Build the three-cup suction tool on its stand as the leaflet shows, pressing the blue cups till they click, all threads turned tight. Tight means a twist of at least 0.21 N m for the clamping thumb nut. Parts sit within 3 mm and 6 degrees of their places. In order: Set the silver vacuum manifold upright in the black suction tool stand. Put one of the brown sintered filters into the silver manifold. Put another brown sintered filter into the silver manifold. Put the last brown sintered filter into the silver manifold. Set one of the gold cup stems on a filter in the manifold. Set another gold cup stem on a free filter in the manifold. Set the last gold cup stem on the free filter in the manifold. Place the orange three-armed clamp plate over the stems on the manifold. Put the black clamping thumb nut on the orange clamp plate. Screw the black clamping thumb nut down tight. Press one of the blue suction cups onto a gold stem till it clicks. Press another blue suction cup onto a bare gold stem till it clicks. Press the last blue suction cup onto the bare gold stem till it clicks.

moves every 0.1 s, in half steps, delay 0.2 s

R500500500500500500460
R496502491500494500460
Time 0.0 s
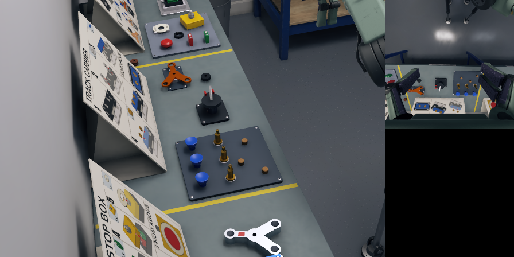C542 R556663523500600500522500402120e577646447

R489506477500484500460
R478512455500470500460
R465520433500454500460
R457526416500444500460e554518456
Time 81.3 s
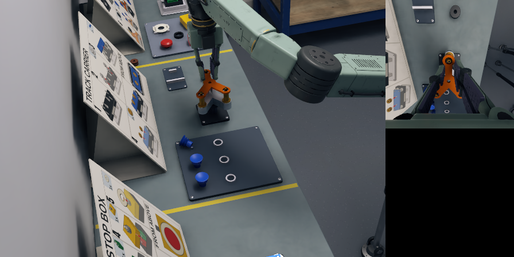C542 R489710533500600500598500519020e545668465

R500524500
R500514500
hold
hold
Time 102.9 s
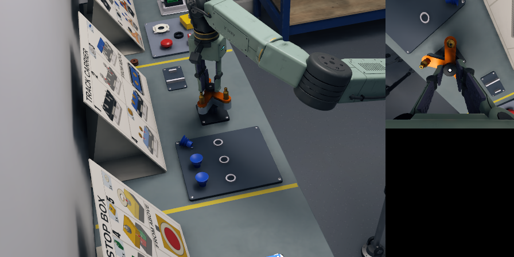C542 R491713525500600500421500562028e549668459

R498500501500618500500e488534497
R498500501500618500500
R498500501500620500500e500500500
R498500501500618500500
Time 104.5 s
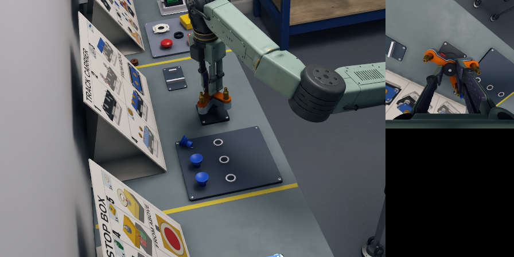C542 R490713526500600501551500414028e547674458

R500502500500616500500e497508499
R500502500500618500500e502496499
R500502500500616500500
R499502498500578500500
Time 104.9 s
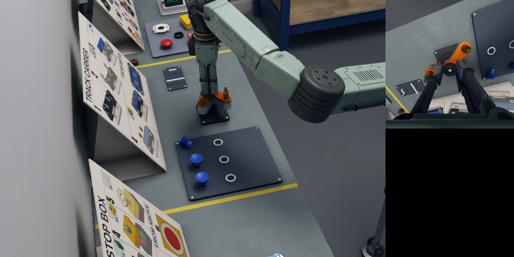C542 R490713526500600500457500410028e547674458

R500500500500532500500
hold
hold
R499500498500500500510
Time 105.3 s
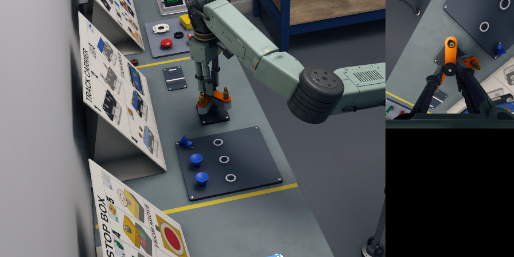C542 R491713526500600500436500423028e546675459

R499500498500500500508
hold
hold
R501500502500482500500
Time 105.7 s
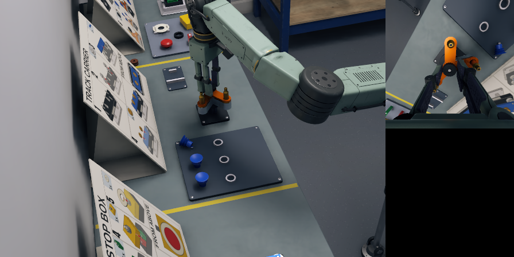C542 R490713525500600500436500423036e546675458

R501500502500438500500
R500500500500400500500
R500500500500384500500
R500500500500384500500
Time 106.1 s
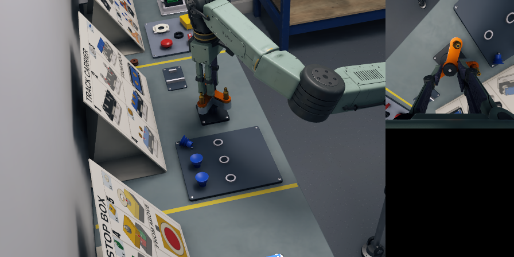C542 R490713526500600500473500404036e547673458

R500500500500384500500e514466502
R500500500500384500500
R500500500500380500500
R500500500500382500500e502496499
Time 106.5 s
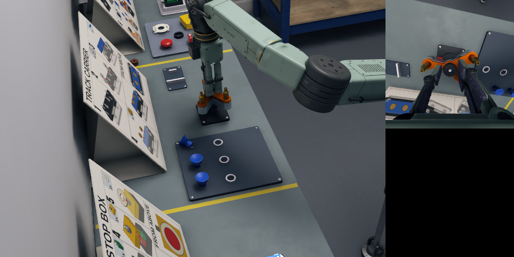C542 R490713526500600500557500418036e550666459

R500500500500384500500
R500500500500384500500e499506498
R500498500500384500500
R498500501500384500500e499504498
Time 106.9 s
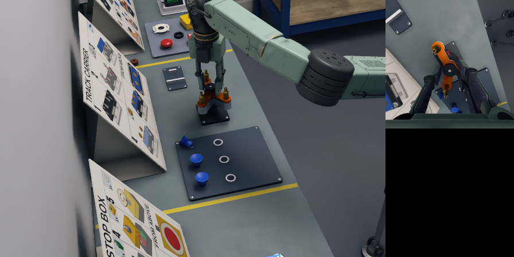C542 R491713526500600500600500492036e550665459

R499500498498382501500e499504498
R500502500500382500500
R500500500500384500500e502498499
R500498500500382500500e500500500
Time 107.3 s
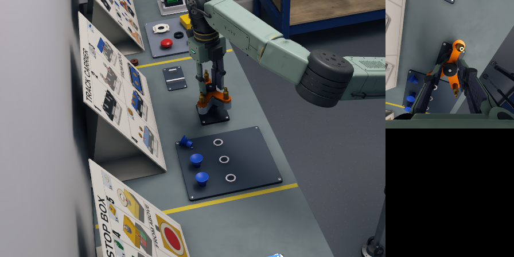C542 R490713526500600500571500571036e550664459

R500502500500384500500e496508500
R500500500500384500500e500500500
R500500500500382500500e500498500
R500498500500382500500e500500500
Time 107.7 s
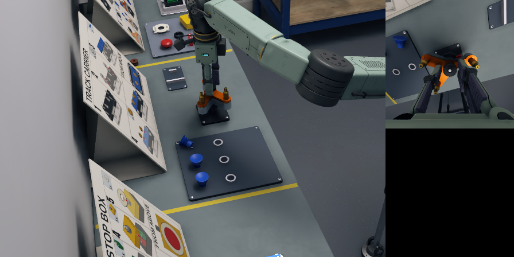C542 R490713526500600500490500600036e550665459

R500500500500382500500e503496501
R500500500500382500500e498502501
R500500500500384500500
R500502500500384500500e497506499
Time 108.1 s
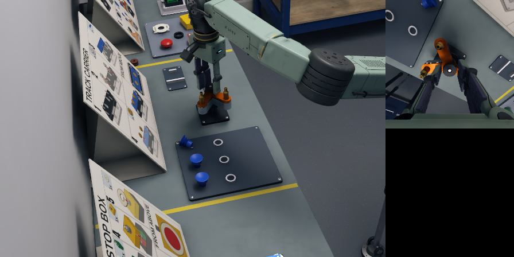C542 R490713525500600500417500556036e550665459

R500500500500382500500
R500500500500400500464e504490503
R500498500500444500500
hold
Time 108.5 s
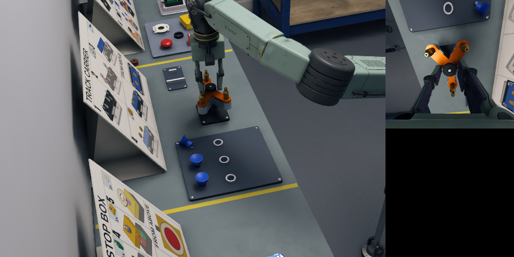C542 R490713525500600500403500477035e551663459

hold
hold
hold
R498500501500518500500
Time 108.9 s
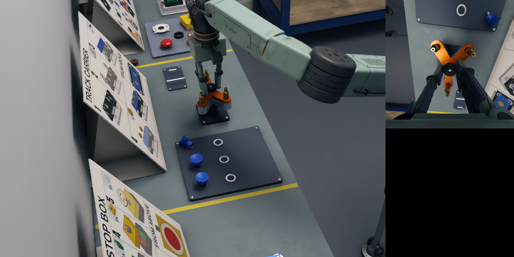C542 R491713526500600500405500470028e551663459

R498500501500564500500
R498500501500602500500
R498500501500618500500
R498500501500620500500
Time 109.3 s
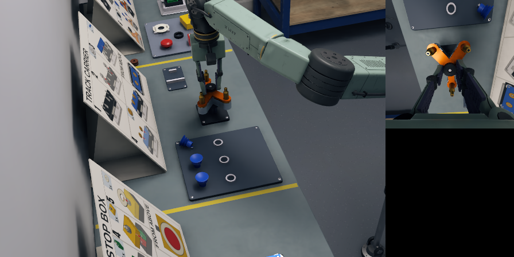C542 R491713526500600500401500510028e550666459

R498500501500616500500
R498500501500618500500
R498500501500618500500
R498500501500620500500
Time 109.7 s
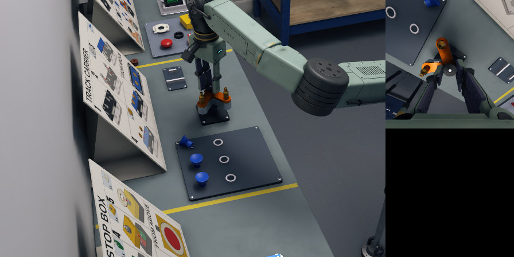C542 R491713525500600500454500589028e547671458

R498500501500618500500e498504501
R498500501500620500500
R498500501500618500500e500502500
R500500500500618500500e504494498
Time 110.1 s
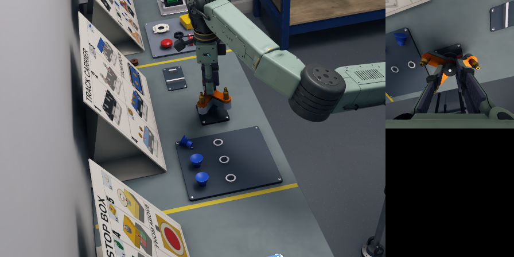C542 R490713525500600500529500596028e547674458

R500500500500616500500
R501500502500618500500e497508499
R501500502500618500500e502496499
R500502500500618500500
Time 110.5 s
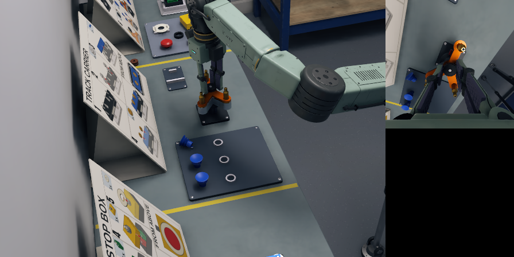C542 R490713525500600500592500539028e546675458

R500502500500618500500e500500500
R500500500500616500500e503492501
R500502500500618500500
R500502500500618500500e497508499
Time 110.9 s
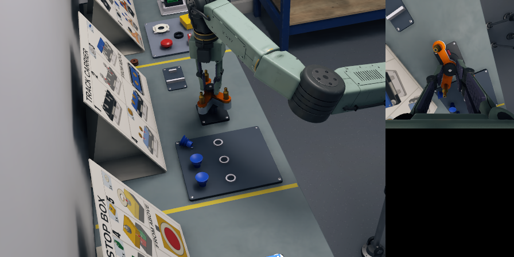C542 R490713526500600500589500454028e547674458

R500502500500618500500e502494499
R500502500500616500500
R500502500500616500500e500502500
R500502500500618500500e503494501
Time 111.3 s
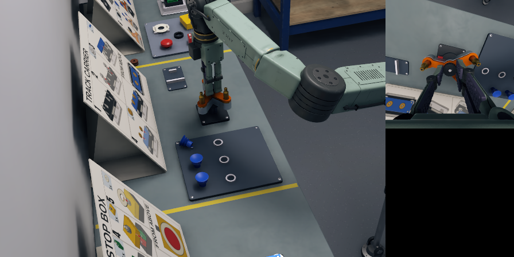C542 R490713526500600500522500402028e546674458

R500502500500618500500
R500502500500598500500
R500500500500554500500
R500500500500518500500
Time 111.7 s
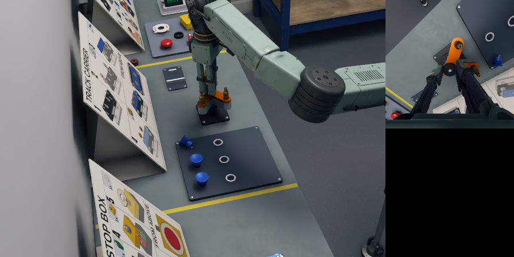C542 R490713526500600500443500418028e546675458

hold
hold
R500500500500500500510
R499500498500500500508
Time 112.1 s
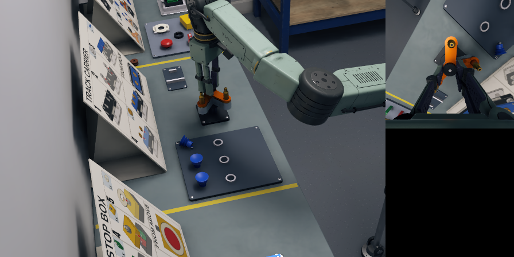C542 R490713526500600500437500423028e546676458

hold
R500500500
R501500502500482500500
R501500502500440500500
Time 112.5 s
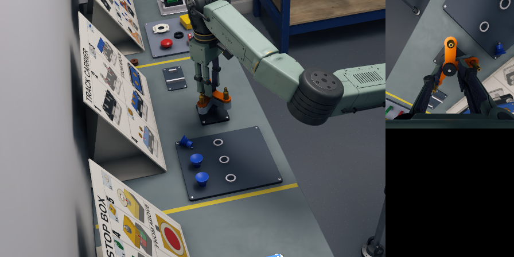C542 R490713525500600500437500423036e546676458

R500500500500406500500
R499500498500394500500
R500500500500392500500
R500500500500392500500
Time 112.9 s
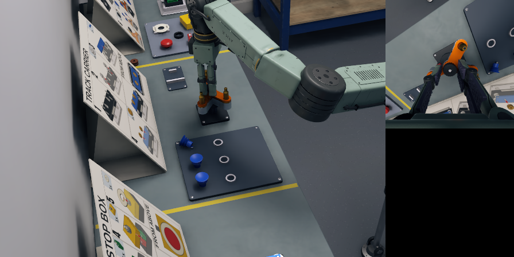C542 R490713526500600500491500400036e547673458

R500500500500392500500e512468503
R500500500500392500500
R500500500500390500500
R499500498500392500500e503492501
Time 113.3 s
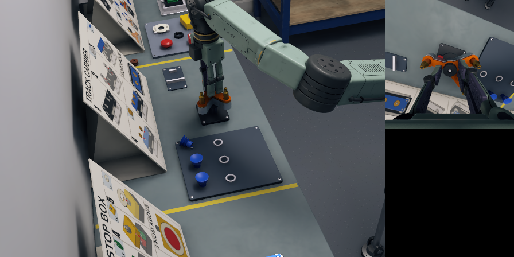C542 R490713526500600500567500425036e550666459

R500498500500390500500e501500497
R500500500500392500500e499504498
R500500500500390500500e499504498
R500500500501392502500
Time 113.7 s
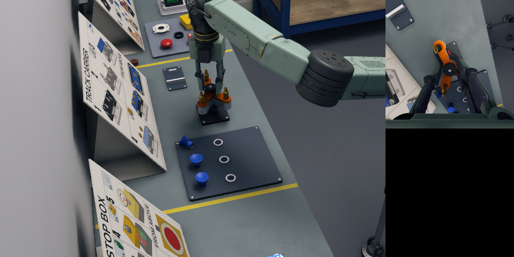C542 R490713525500600500600500507036e550665459

R500500500500390500500e500500500
R500500500500390500500e498502501
R498502501500390500500e498504501
R500500500500392500500e500502500
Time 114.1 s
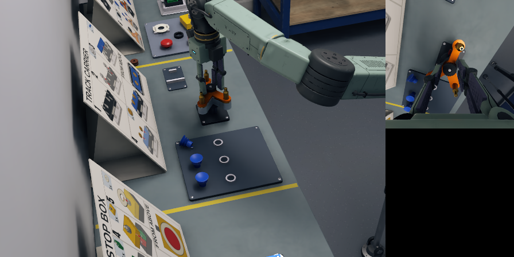C542 R490713526500600500571500571036e550665459

R500500500500392500500
R500500500500390500500e500500500
R500498500500390500500e499502498
R500500500500392500500e497504499
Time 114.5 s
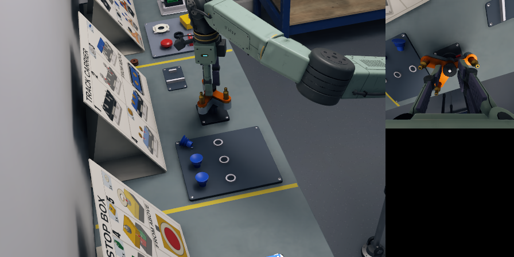C542 R490713526500600500496500600036e550665459

R500500500500390500500e498502501
R501502502500392500500e501498502
R500500500500390500500e498504501
R500498500500390500500
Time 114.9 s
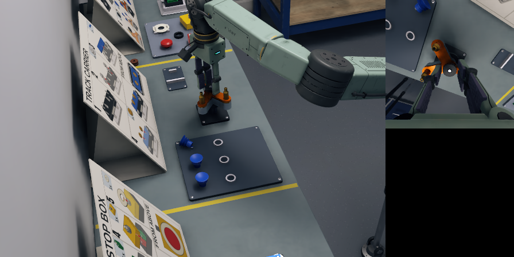C542 R490713526500600500425500566036e550665459

R500500500500408500464
R500500500500452500500e503492501
R500500500500484500500
hold
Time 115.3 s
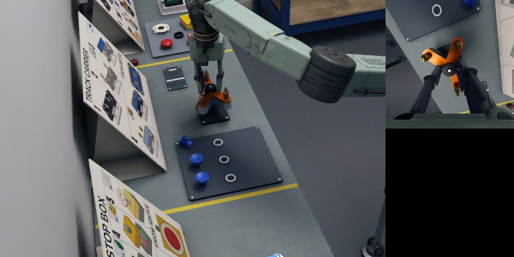C542 R490713526500600500400500510032e551663459

hold
hold
hold
hold
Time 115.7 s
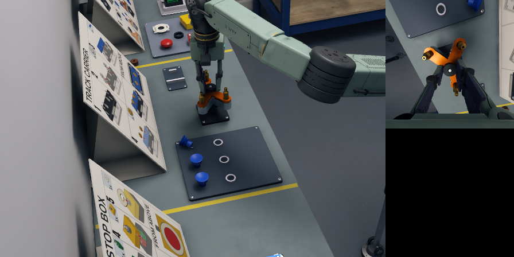C542 R491713526500600500400500509028e551663459

R498500501500518500500
R498500501500560500500
R497500499500594500500
R497500499500610500500
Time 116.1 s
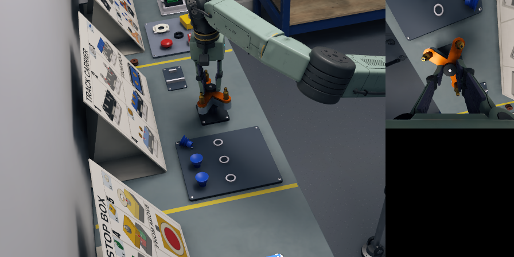C542 R491713526500600500407500536028e550665459

R498500501500612500500
R498500501500612500500
R498500501500610500500
R498500501500610500500
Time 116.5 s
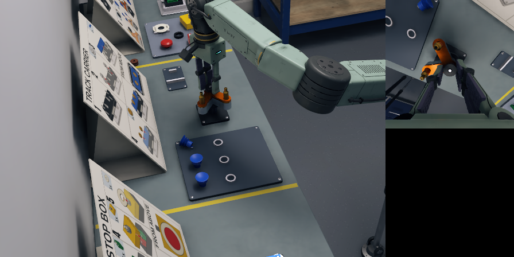C542 R491713525500600500454500589028e548670458

R498500501500612500500
R498500501500612500500e497508499
R498500501500614500500
R498500501500612500500
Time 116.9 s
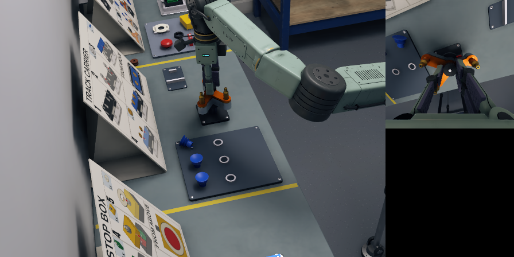C542 R490713525500600500533500594028e547674458

R498500501500612500500e500500500
R501500502500612500500e504488500
R501500502500612500500
R501500502500612500500e500500500
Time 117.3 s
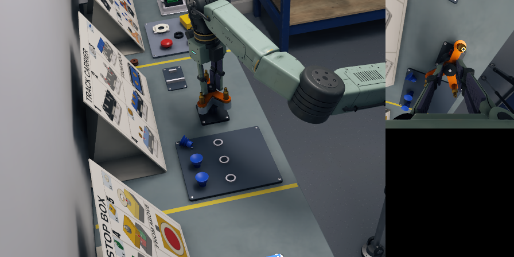C542 R490713525500600500591500541028e547674458

R500500500500612500500e503492501
R500500500500612500500
R500500500500608500500e496512500
R500500500500610500500e502494499
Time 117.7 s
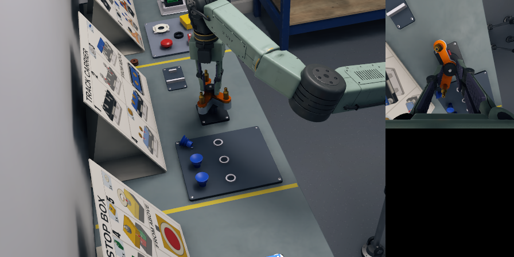C542 R490713526500600500592500460028e547674458

R500500500500610500500
R500500500500608500500e498504501
R500500500500604500500e504490500
R500500500500594500500
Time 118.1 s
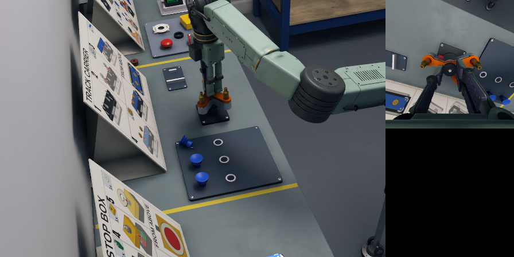C542 R490713526500600500533500406028e546675458

R500500500500580500500
R500500500500566500500
R500500500500548500500
R500500500500526500500
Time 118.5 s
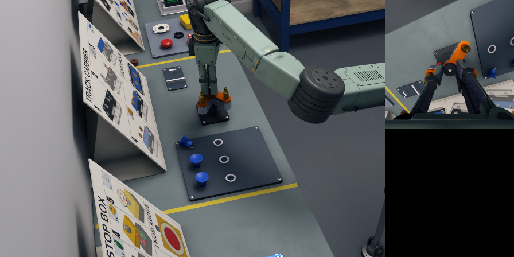C542 R490713526500600500473500404028e546675458

hold
hold
R500500500500514500500
R499500498500528500500
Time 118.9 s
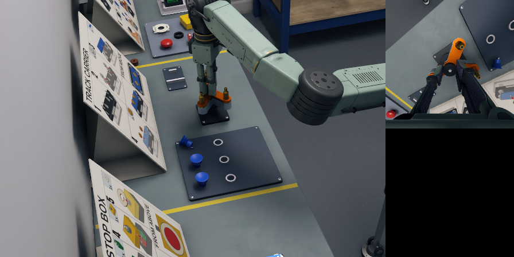C542 R490713526500600500462500407028e546676458

R499500498500532500500
R500500500500530500500
R500500500500518500500
hold
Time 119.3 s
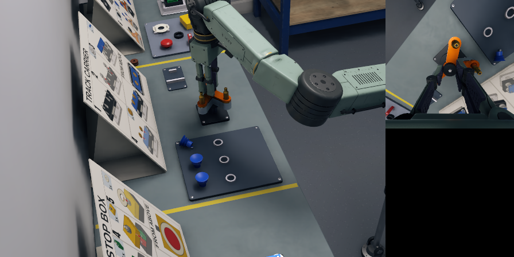C542 R490713526500600500443500418028e545677458

R499500498500502500500
hold
hold
R500500500500500500510
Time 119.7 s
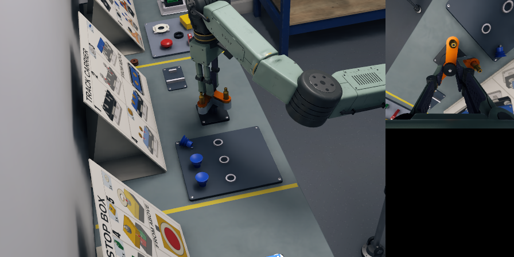C542 R490713526500600500440500420028e545677458

R500500500500500500508
hold
R500500500
R500500500500494500500
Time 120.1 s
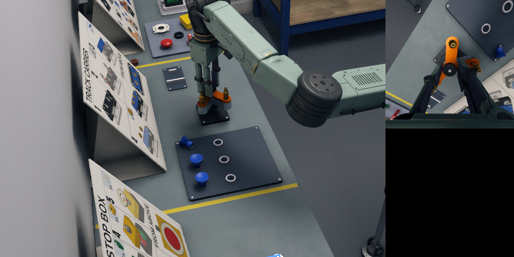C542 R490713526500600500440500420036e545677458

R500500500500472500500
R500500500500448500500
R500500500500436500500
R500500500500440500464
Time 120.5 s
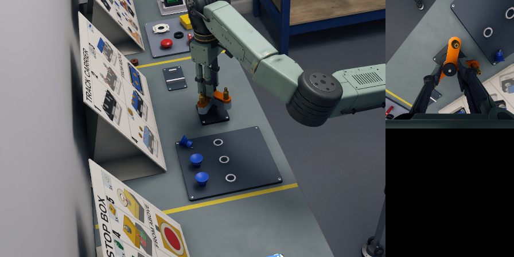C542 R490713526500600500458500409036e546676458

R500500500500464500500
R500500500500486500500
hold
hold
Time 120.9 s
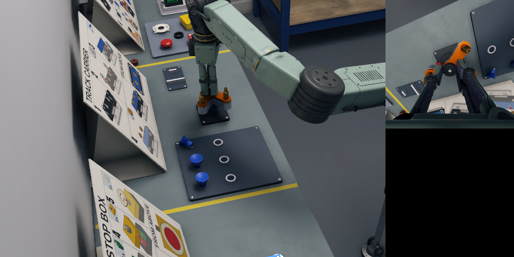C542 R490713526500600500486500401029e546675458

hold
R500500500500504500500
R500500500500514500500
R500500500500526500500
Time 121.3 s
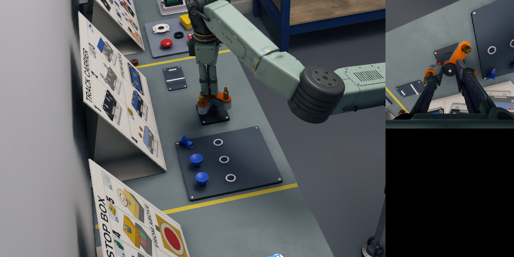C542 R490713526500600500486500401028e546675458

R500500500500532500500
R500500500500532500500
R500500500500520500500
hold
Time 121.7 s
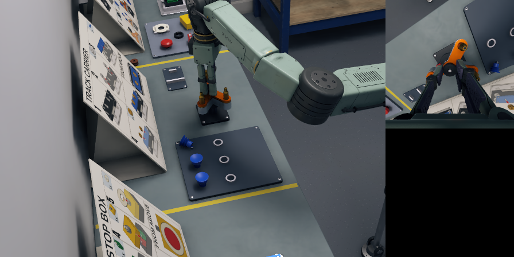C542 R490713526500600500465500406028e546676458

hold
R499500498500514500500
R499500498500528500500
R500500500500532500500
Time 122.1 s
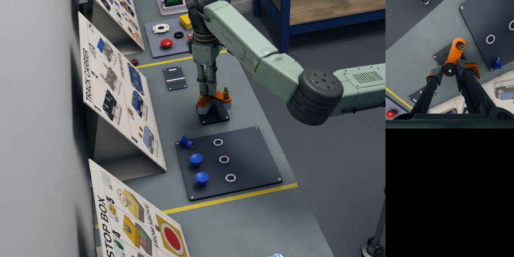C542 R490713526500600500458500409028e546676458

R500500500500532500500
R500500500500520500500
hold
hold
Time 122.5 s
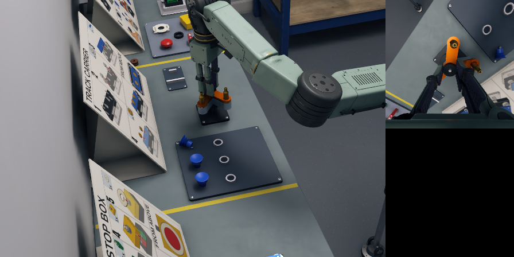C542 R490713526500600500440500420028e545678458

R499500498500500500510
R499500498500500500508
hold
hold
